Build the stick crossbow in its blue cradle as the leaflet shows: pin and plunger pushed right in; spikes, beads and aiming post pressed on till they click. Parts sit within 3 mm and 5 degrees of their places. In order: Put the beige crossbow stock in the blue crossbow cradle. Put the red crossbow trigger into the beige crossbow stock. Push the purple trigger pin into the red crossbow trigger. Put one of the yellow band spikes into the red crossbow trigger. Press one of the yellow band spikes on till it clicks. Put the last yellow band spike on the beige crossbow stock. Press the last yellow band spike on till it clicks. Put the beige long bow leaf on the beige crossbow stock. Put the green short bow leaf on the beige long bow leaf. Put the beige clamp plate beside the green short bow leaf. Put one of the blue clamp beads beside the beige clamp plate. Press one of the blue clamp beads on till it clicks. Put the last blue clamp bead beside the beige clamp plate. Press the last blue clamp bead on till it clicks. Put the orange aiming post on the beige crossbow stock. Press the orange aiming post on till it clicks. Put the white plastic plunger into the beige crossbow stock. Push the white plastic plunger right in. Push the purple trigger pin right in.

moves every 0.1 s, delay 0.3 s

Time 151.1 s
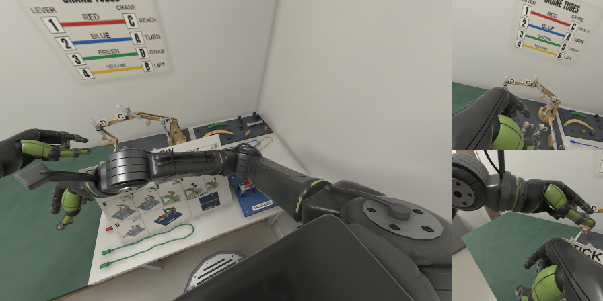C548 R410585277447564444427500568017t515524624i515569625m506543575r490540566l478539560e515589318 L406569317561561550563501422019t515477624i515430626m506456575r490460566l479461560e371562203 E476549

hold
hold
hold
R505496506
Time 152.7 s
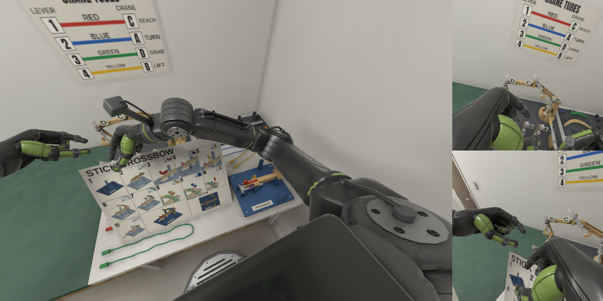C548 R430578311444568452435500576017t515524624i515569625m506543575r490540566l478539560e540583329 L406569317561561550563501422019t515477624i515430626m506456575r490460566l479461560e371562203 E476549

R530507542501504499500
R530509542501504499500
R530510542501504498500
R531511541501504498500
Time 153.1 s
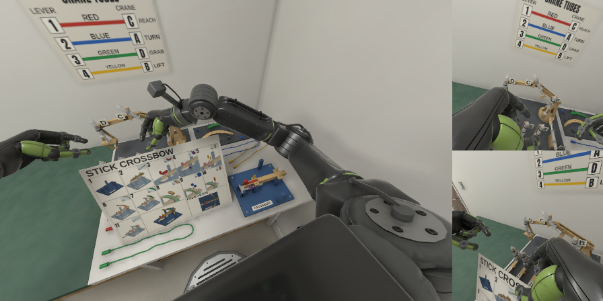C548 R443580330443569456439501579017t515524624i515569625m506543575r490540566l478539560e554582330 L406569317561561550563501422019t515477624i515430626m506456575r490460566l479461560e371562203 E476549

R531512540501504499500
R530514541501504499500
R530514541501504499500
R530516539501504498500
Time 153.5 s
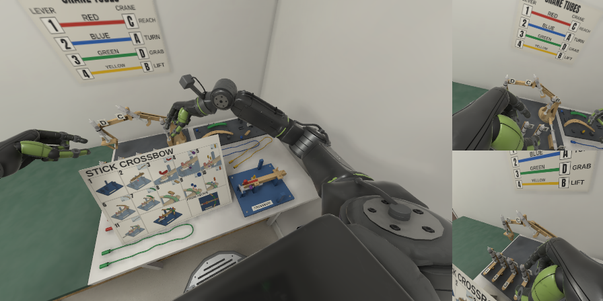C548 R456585349443571460443501582017t515524624i515569625m506543575r490540566l478539560e565581328 L406569317561561550563501422019t515477624i515430626m506456575r490460566l479461560e371562202 E476549

R529517538501504498500
R529518538501504498500e507498499
R529519538501504499500e505499499
R529521538501504499500e502501499
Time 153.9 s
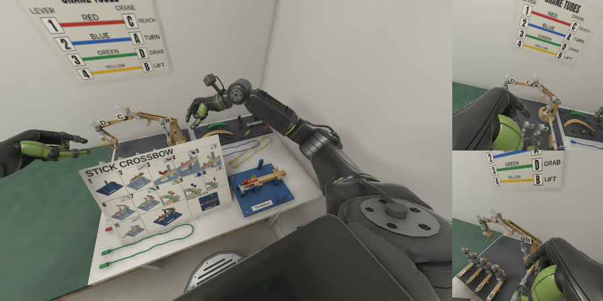C548 R468591367442573464448501586017t515524624i515569625m506543575r490540566l478539560e571582326 L406569317561561550563501422019t515477624i515430626m506456575r490460566l479461560e370562202 E476549

R529523536501505498500
R528525535501505498500
R527527534502504499500
R526530532502504499500
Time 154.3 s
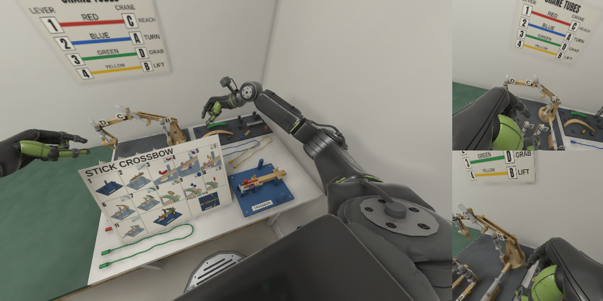C548 R481600384441574468453501588017t515524624i515569625m506543575r490540566l478539560e574581326 L406569317561561550563501422019t515477624i515430626m506456575r490460566l479461560e370562202 E476549

R525533529501504498500
R523536524501504498500
R519539518501504498500
R513542508501504498500
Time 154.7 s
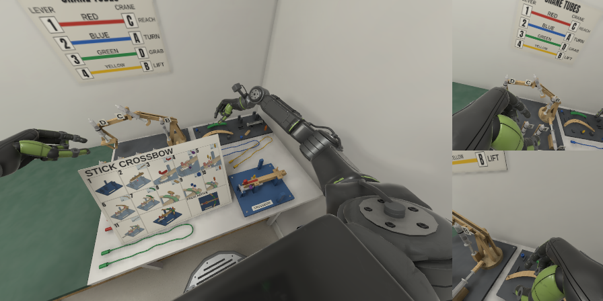C548 R492612399441576473459500591017t515524624i515569625m506543575r490540566l478539560e571583326 L406569317561561550563501422019t515477624i515430626m506456575r490460566l479461560e370562202 E476549

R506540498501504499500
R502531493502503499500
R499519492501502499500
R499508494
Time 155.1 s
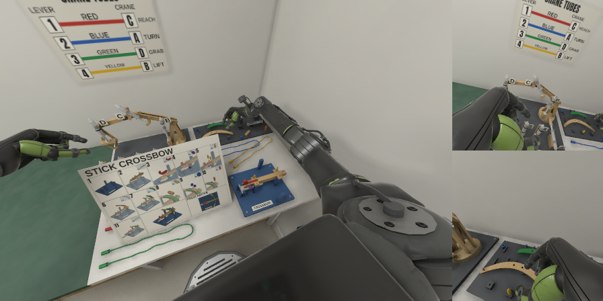C548 R501630407442578477464501593017t515524624i515569625m506543575r490540566l478539560e564586326 L406569317561561550563501422019t515477624i515430626m506456575r490460566l479461560e370562202 E476549

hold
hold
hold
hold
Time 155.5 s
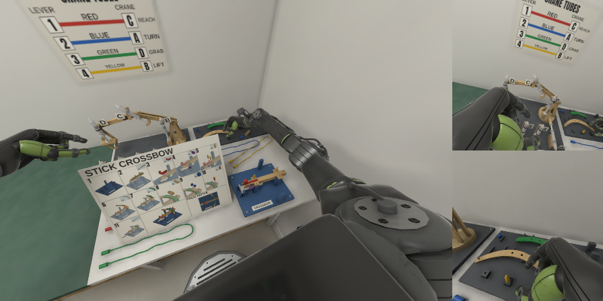C548 R501640405442579479467500594017t515524624i515569625m506543575r490540566l478539560e565591323 L406569317561561550563501422019t515477624i515430626m506456575r490460566l479461560e370562202 E476549

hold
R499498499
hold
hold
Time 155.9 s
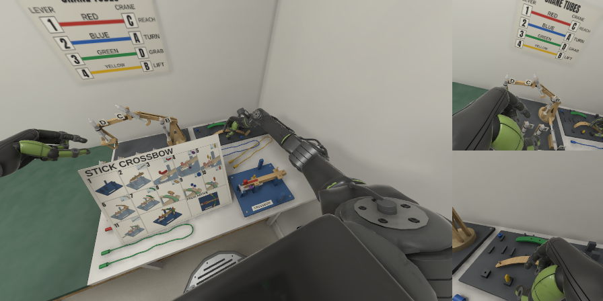C548 R501640405442579479467500594017t515524624i515569625m506543575r490540566l478539560e565591323 L406569317561561550563501422019t515477624i515430626m506456575r490460566l479461560e370562202 E476549

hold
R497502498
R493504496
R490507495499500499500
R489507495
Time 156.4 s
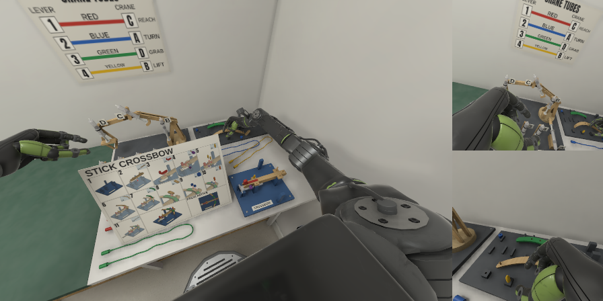C548 R500640405442579479467500594017t515524624i515569625m506543575r490540566l478539560e565591323 L406569317561561550563501422019t515477624i515430626m506456575r490460566l479461560e370562202 E476549

R490507495
R491506495
R493505496 L501499499
R494504496
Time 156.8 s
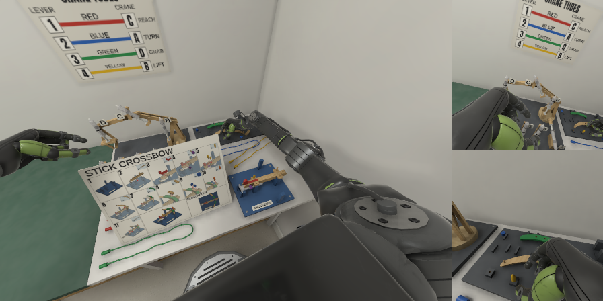C548 R496643404442579478467501594017t515524624i515569625m506543575r490540566l478539560e562592323 L406569317561561550563501422019t515477624i515430626m506456575r490460566l479461560e370562202 E476549

R495504496
R495503497
hold
hold
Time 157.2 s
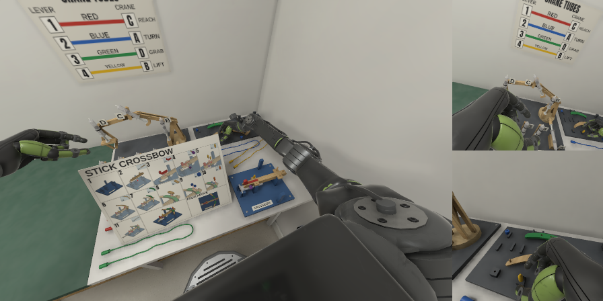C548 R493645402443579478467501594017t515524624i515569625m506543575r490540566l478539560e560594322 L406569317561561550563501422019t515477624i515430626m506456575r490460566l479461560e370562202 E476549

hold
R501499499
Rt500505500i500496500
hold
Rt500505500
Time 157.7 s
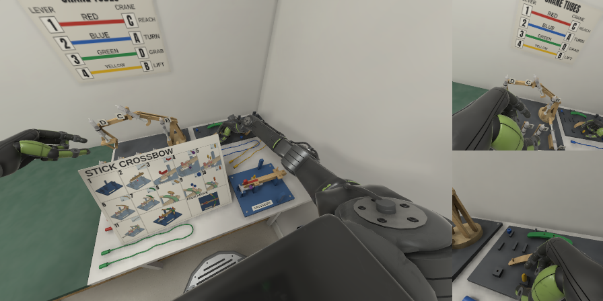C548 R491647402443579478467502594017t515524624i515569625m506543575r490540566l478539560e559594322 L406569317561561550563501422019t515477624i515430626m506456575r490460566l479461560e370562202 E476549

Rt500504500i500496500
Rt500504500
Rt500504500i500496500
Rt500504500i500496500
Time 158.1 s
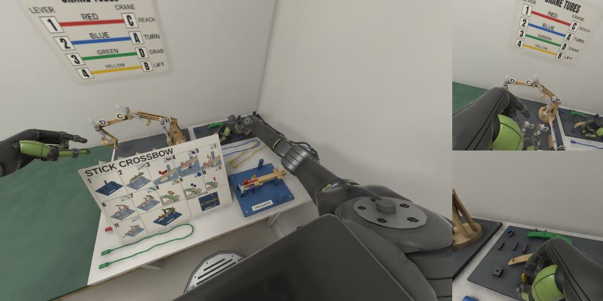C548 R491647402443579478467502594010t515529624i516566625m506543574r490540566l478539560e559594322 L406569317561561550563501422019t515477624i515430626m506456575r490460566l479461560e370562202 E476549

Rt500504500i500496500
Rt500504500i500496500
Rt499504500i500496500
Rt500504500i501495500
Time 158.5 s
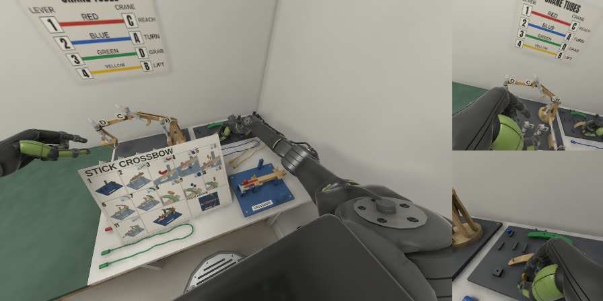C548 R491647402443579478467502594003t515534624i516561625m506543574r490540566l478539560e559594322 L406569317561561550563501422019t515477624i515430626m506456575r490460566l479461560e370562202 E476549

Rt500502499i500498499
Rt501506498i501494498m500500497r500501498l501500498
Rt501507497i501494497r500500497
Rt501508498i501493498m500500497r500500497l501500497
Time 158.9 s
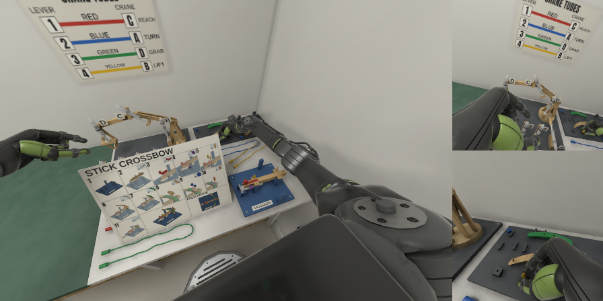C548 R491647402443579478467502594000t515537625i516558626m506543574r490540566l478539560e559594322 L406569317561561550563501422019t515477624i515430626m506456575r490460566l479461560e370562202 E476549

Rm500500497r500500497
Rm500500497r500500497l500500498
Rm500500497r500500497l500500498
hold
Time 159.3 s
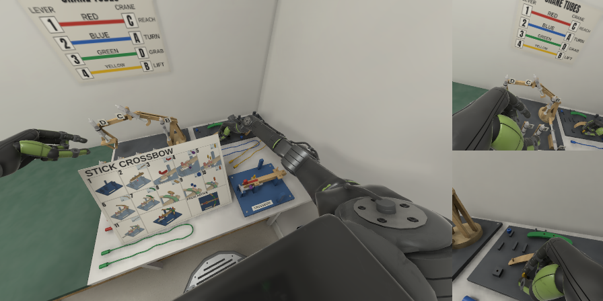C548 R491647402443579478467502594000t515537624i516557625m506544571r490540563l479539557e559594322 L406569317561561550563501422019t515477624i515430626m506456575r490460566l479461560e370562202 E476549

Rm500500497r500501497l500501498
R501496499
R501493499
R501488499m500501498r499501499l500501498e505494503
R498482498e507492503
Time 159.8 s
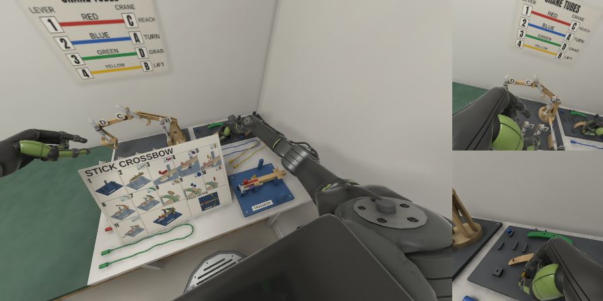C548 R491647402443579478467502594000t515538625i516557625m506544568r490540560l479540554e559594322 L406569317561561550563501422019t515477624i515430626m506456575r490460566l479461560e370562202 E476549

R491477498500501500500e505492504
R482474497e499492505
R469474494500502501500e491493506
R458476493501502501500e483493506
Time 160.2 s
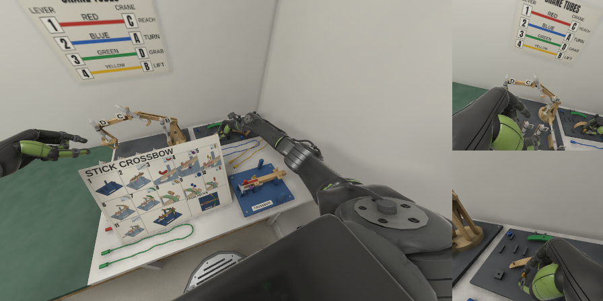C548 R491642401443579478467502594000t515538625i516557625m506545565r490542558l478541552e562593323 L406569317561561550563501422019t515477624i515430626m506456575r490460566l479461560e370562202 E476549

R453482492501502500500
R456487493501502500500
R466493494
R479497496500501500500
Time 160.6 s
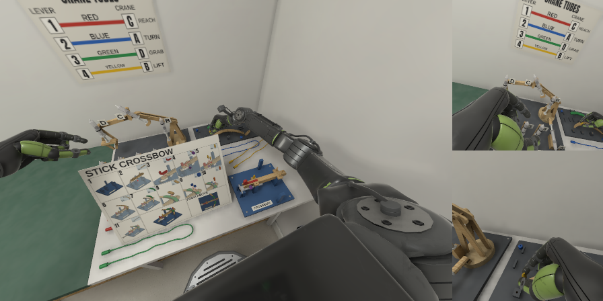C548 R478632400442579480469501595000t515538625i516557625m506545565r490542558l478541552e559590325 L406569317561561550563501422019t515477624i515430626m506456575r490460566l479461560e370562202 E476549

R491499497500501500500
hold
hold
hold
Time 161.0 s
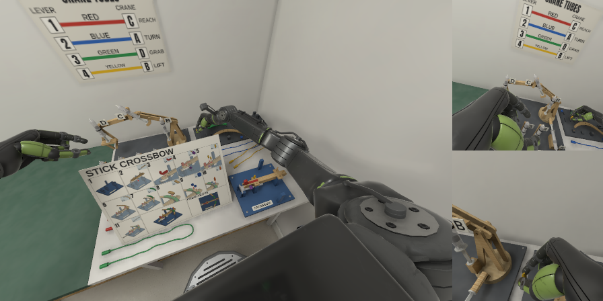C548 R463629398442579482471501596000t515538625i516557625m506545565r490542558l478541552e550589326 L406570317561561550563501422019t515477624i515430626m506456575r490460566l479461560e371562202 E476549

hold
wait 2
R502499500
hold
R501499499
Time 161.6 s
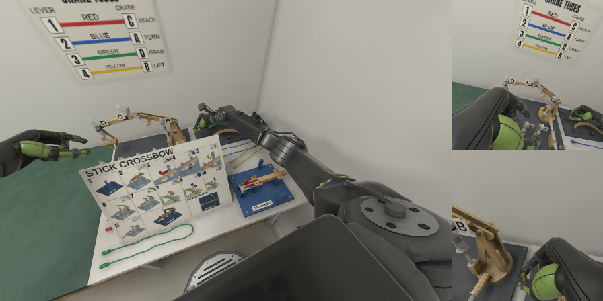C548 R462629398441579482472500596000t515538625i516557625m506545565r490542558l478541552e549589326 L406569317561561550563501422019t515477624i515430626m506456575r490460566l479461560e371562202 E476549

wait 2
B499500496
B495500485
B489500470
B484500455
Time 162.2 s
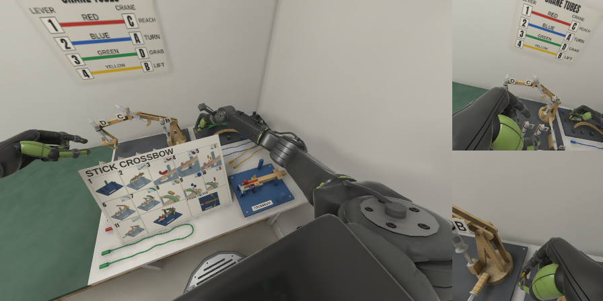C548 R463630398441579482472500596000t515538625i516557625m506545565r490542558l478541552e549589326 L406569317561561550563501422019t515477624i515430626m506456575r490460566l479461560e371562202 E476549

B480500443
B477500435
B476500431
B476501430
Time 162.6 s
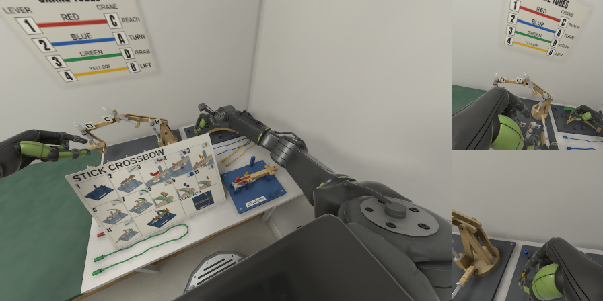C548 R463630397442579482472501596000t515538625i516557625m506545565r490542558l478541552e550589326 L406570316561561550563500422019t515477624i515430626m506456575r490460566l479461560e371561201 E476549

B477501434
B479500442
B484500453
B489500467
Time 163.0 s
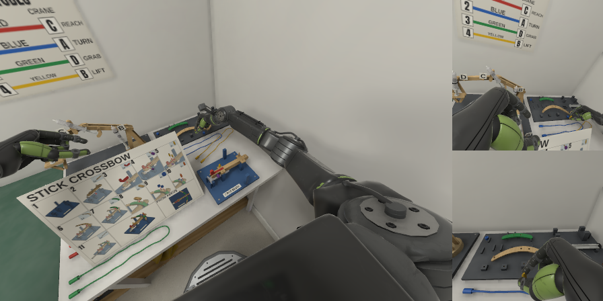C548 R463630398441579482472500596000t515538625i516557625m506545565r490542558l478541552e549589326 L406569316561561550563501422019t515477624i515430626m506456575r490460566l479461560e370562202 E476549

B494500483
hold
hold
hold
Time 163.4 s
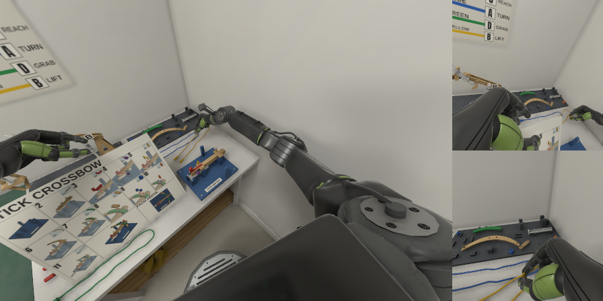C548 R462629398441579482472500596000t515538625i516557625m506545565r490542558l478541552e548589327 L406569317561561550563501422019t515477624i515430626m506456575r490460566l479461560e370562203 E476549

hold
hold
hold
hold
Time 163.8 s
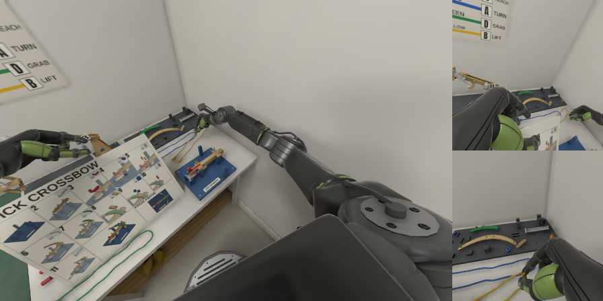C548 R463630398441579482472501596000t515538625i516557625m506545565r490542558l478541552e549589326 L406570317561561550563500422019t515477624i515430626m506456575r490460566l479461560e371562202 E476549

hold
hold
hold
hold
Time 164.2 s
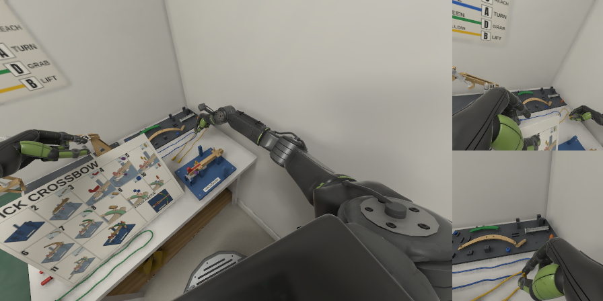C548 R463630398441579482472500596000t515538625i516557625m506545565r490542558l478541552e549589326 L406569317561561550563501422019t515477624i515430626m506456575r490460566l479461560e371562202 E476549

Re494507496
Re491511494
Re490510494
hold
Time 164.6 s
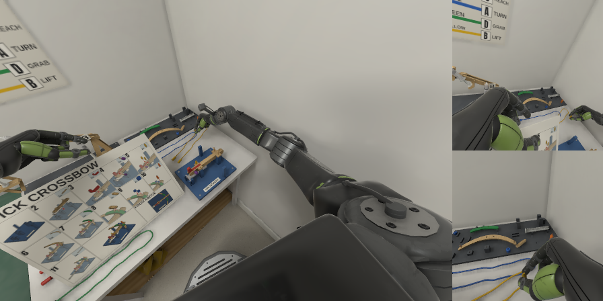C548 R463629398441579482472500596000t515538625i516557625m506545565r490542558l478541552e549589326 L406569317561561550563501422019t515477624i515430626m506456575r490460566l479461560e371562202 E476549

hold
hold
hold
R501497502500501500500 L508500501500502501500
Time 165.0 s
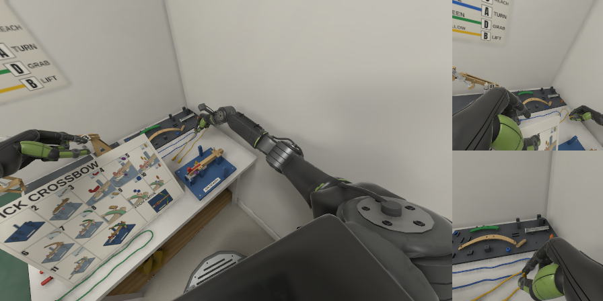C548 R463630398441579482472501596000t515538625i516557625m506545565r490542558l478541552e547593324 L406570317561561550563501422019t515477624i515430626m506456575r490460566l479461560e371562202 E476549

R500495502500502500500 L517503503500504501500
R501492491501503501500 L529509507499507502500
R505490477501504501500 L537516510499510503500
R510490462501505500500 L543522511499511503500
R512490451501505501500 L544526511499512503500
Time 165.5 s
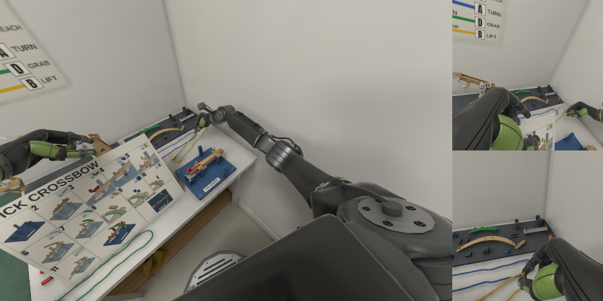C548 R462628398441579484474500596000t515538625i516557625m506545565r490542558l478541552e546592324 L411571318563562547560501420019t515477624i515430626m506456575r490460566l479461560e371563204 E476549

R512491446501504501500 L543529510498512504500
R512492446500504501500 L541531510498512504500
R512494447500505500500 L540532511499512503500
R512495447500505500500 L540532511499512503500e513518530
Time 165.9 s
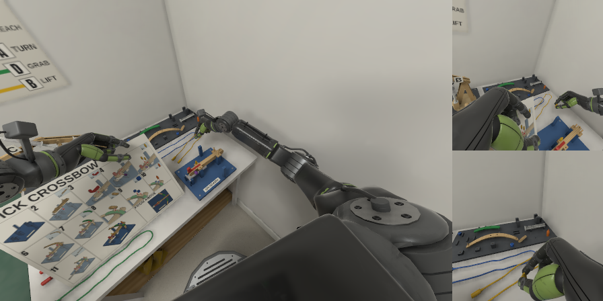C548 R466625381440579490481498598000t515538625i516557625m506545565r490542558l478541552e559599318 L428582322567566535545502411019t515477624i515430626m506456575r490460566l479461560e372571217 E476549

R511496448500504501500 L539533510499512503500
R511499450501504501500 L538534510499512503500
R509504461500503500500 L535535508499511503500
R506509474500502500500 L531534507499510503500
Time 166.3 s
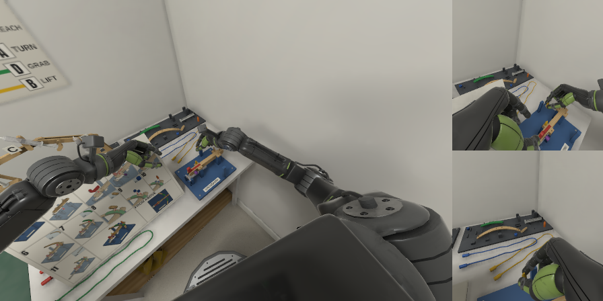C548 R471622359439579495488497599000t515538625i516557625m506545565r490542558l478541552e570607309 L446596327568570520527501404019t515477624i515430626m506456575r490460566l479461560e377580230 E476549

R503510486 L522527506499508502500
R501509494 L513517504500505502500
R500505498 L505507501500502501500
L501502499
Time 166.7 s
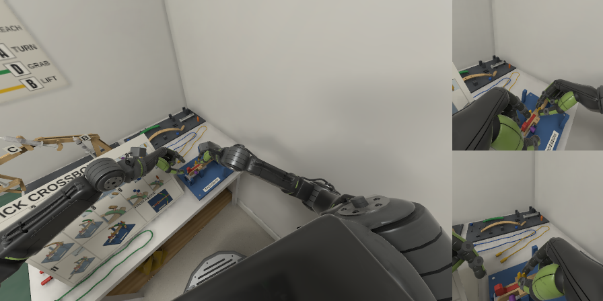C548 R474624344438578499493496600000t515538625i516557625m506545565r490542558l478541552e575613299 L460612331567574507511500401019t515477624i515430626m506456575r490460566l479461560e384587241 E476549

R500499499
hold
hold
hold
hold
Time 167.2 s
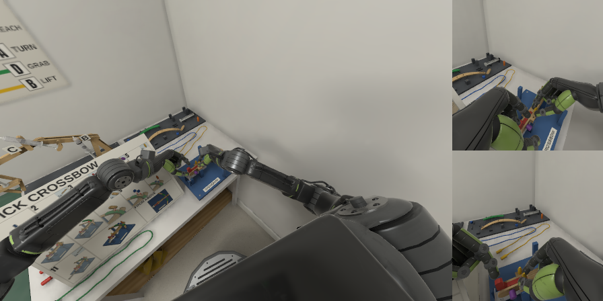C548 R474626344438578499493496600000t515538625i516557625m506545565r490542558l478541552e575613297 L462615331567574505508500400019t515477624i515430626m506456575r490460566l479461560e386589243 E476549

R499499500 L499499498
hold
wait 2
R500501498499500499500 L503500501
R500503497498500499500 L505502504
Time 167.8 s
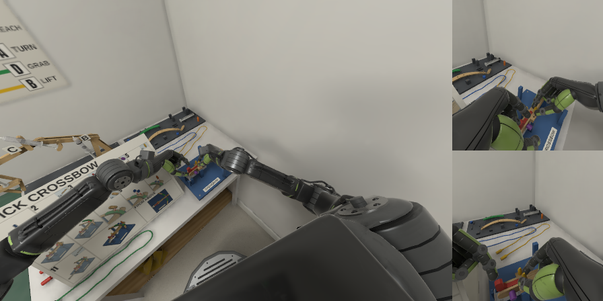C548 R474626344438578499493496600000t515538625i516557625m506545565r490542558l478541552e575613297 L462615331567574505508500400019t515477624i515430626m506456575r490460566l479461560e386589243 E476549

R500504498498500499500 L507503505
R501503498 L509503506
R501502499 L509504506
R501502499 L508503506
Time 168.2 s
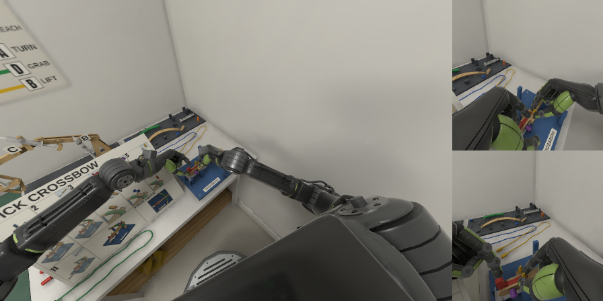C548 R473627344439579497493498600000t515538625i516557625m506545565r490542558l478541552e575614298 L463616333567574505508500400019t515477624i515430626m506456575r490460566l479461560e387590244 E476549

R500501499 L507503505
L506502504
hold
hold
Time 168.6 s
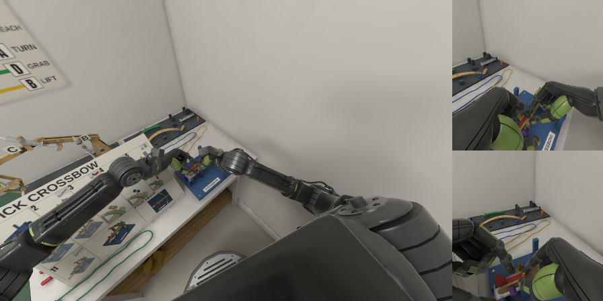C548 R474629343439579497493498600000t515538625i516557625m506545565r490542558l478541552e575614297 L466618335567574505508500400019t515477624i515430626m506456575r490460566l479461560e390591247 E476549

L500499499
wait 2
L502500501
R500500499 L504502502
L505503503
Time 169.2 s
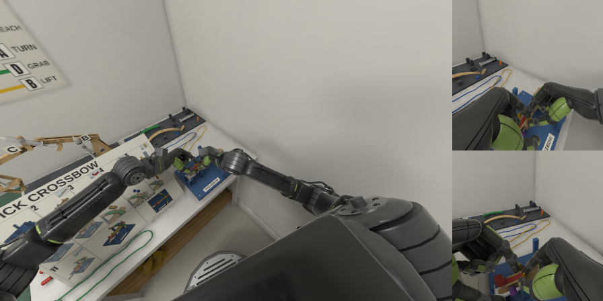C548 R474629343439579497493498600000t515538625i516557625m506545565r490542558l478541552e575614297 L468619336567574505508500400019t515477624i515430626m506456575r490460566l479461560e391592248 E476549

R500500499 L505503504501500500500
R500500499 L504503503
L502504501
L501504500
